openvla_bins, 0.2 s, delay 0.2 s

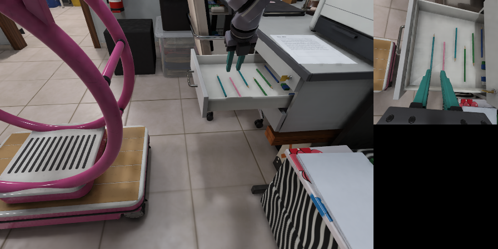R 157 -193 633, 6 37 93, 99 -14 -1, 22. Camera 419, 1 -73 -68

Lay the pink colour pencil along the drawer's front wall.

138 137 155 128 123 132 70
